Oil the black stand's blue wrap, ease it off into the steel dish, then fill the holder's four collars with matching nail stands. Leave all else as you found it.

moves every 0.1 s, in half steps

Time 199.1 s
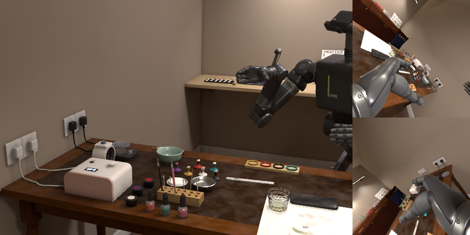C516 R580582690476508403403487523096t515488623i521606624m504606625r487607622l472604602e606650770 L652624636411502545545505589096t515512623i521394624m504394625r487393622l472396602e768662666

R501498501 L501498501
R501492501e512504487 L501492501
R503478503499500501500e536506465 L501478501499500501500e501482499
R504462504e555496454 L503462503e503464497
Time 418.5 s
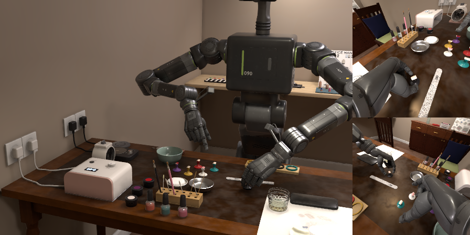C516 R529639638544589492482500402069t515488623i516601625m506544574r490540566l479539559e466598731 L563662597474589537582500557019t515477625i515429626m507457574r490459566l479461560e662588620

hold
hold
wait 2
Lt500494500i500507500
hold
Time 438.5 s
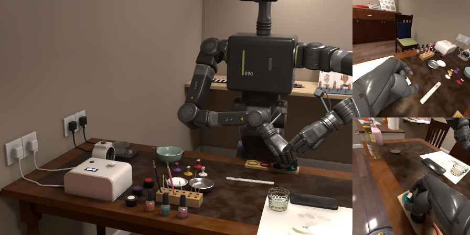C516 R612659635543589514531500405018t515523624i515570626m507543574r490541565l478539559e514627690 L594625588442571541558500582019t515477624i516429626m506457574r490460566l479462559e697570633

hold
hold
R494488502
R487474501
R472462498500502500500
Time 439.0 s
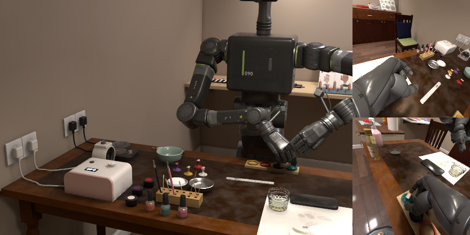C516 R610656635543589514531500405019t515523624i515570626m507543574r490541566l479539559e513626690 L594625588442571541558500582019t515477624i516429626m506457574r490460566l479462559e697570633

R451456498500506500500
R427464506500514500500
R403480514500522500500e434492546
R393494520500526500500e428492561
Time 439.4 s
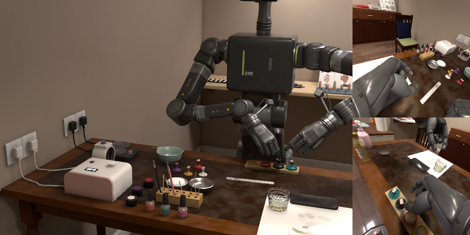C516 R593650636545589508519500402019t515523624i515570626m507543574r490541566l479539559e502624695 L594625588442571541558500582019t515477624i516429626m506457574r490460566l479462559e697570633

R391496522500528500500e432490571
R390498523500530500500e436486576
R390498520500528500500
R390498520501528501500 L500498503
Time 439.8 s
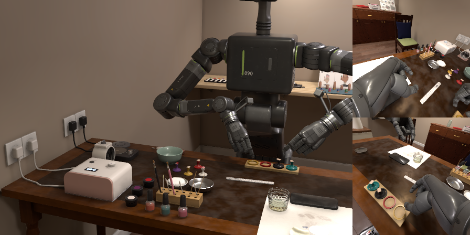C516 R569650639545589498497500400019t515523624i515570626m507543574r490541566l479539559e487621711 L594625589442571541558500582019t515477624i516429626m506457574r490460566l479462559e697570633

R390496520500528500500
R391498522500528500500
R391498522500528500500
R391498519500528500500e455450570
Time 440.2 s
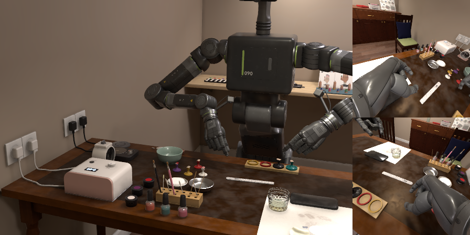C516 R546649643544589489476500403019t515523624i515570626m507543574r490541566l479539559e476614728 L594625589442571541558500582019t515477624i516429626m506457574r490460566l479462559e697570633

R390498520500528500500e456442565
R393498520500528500500
R391498522501530501500
R407504516501526501500
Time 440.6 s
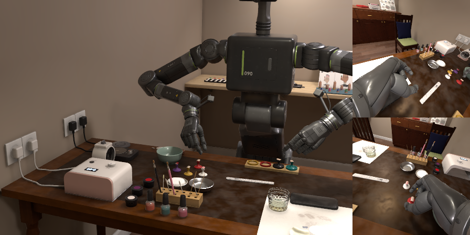C516 R522649647540589480456500410019t515523624i515570626m507543574r490541566l479539559e468601742 L594625589442571541558500582019t515477624i516429626m506457574r490460566l479462559e697570633

R440516508500518500500
R467520502500510500500
hold
R499502499500502500500
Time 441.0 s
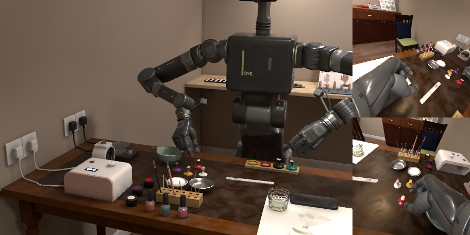C516 R516652647539589477450500413019t515523624i515570626m507543574r490541566l479539559e467598746 L594625589442571541558500582019t515477624i516429626m506457574r490460566l479462559e697570633

hold
hold
R507516496
R515534492
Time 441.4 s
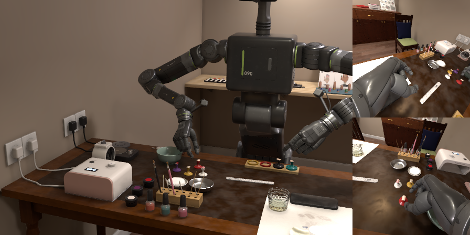C516 R517655646539589477450500413019t515523624i515570626m507543574r490541566l479539559e468600745 L594625589442571541558500582019t515477624i516429626m506457574r490460566l479462559e697570633

R516538491
R512530492
R512526495
R512524495
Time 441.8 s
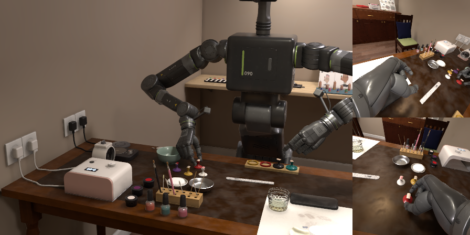C516 R520661645539589477450500413019t515523624i515570626m507543574r490541566l479539559e471606744 L594625589442571541558500582019t515477624i516429626m506457574r490460566l479462559e697570633

R506514498
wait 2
R500498500t500503500i500496500
Rt500505500i500494500
Ri500494500
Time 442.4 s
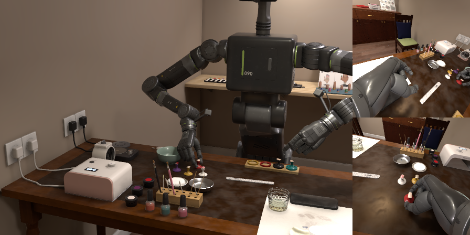C516 R520663644539589477450500413015t515526624i515567626m507543574r490541566l479539559e472608743 L594625589442571541558500582019t515477624i516429626m506457574r490460566l479462559e697570633

Rt500504500i500494500
Rt500504500i500494500
Rt500504500i501494500
Rt500504500i501493500
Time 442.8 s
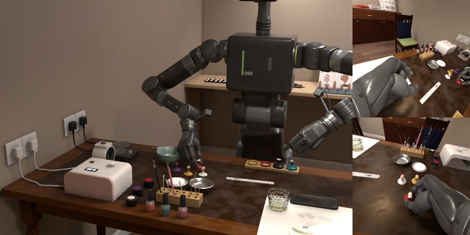C516 R520663644539589477450500413006t515531624i516560626m507543574r490541566l479539559e472608743 L594625589442571541558500582019t515477624i516429626m506457574r490460566l479462559e697570633

Rt500504500i501494500
Rt500504500i501493499
Rt499504500
Rt500503499i501495498
